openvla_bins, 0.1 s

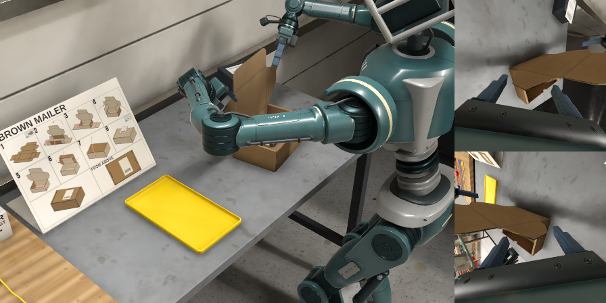R 161 -292 1967, -32 95 0, 3 1 100, 90. L -17 -122 1735, 37 30 88, 70 -71 -5, 90. Base. Camera 1120, -1 -81 -59

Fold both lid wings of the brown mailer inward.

126 132 128 128 128 128 209 129 130 132 128 129 127 208 128 128 128
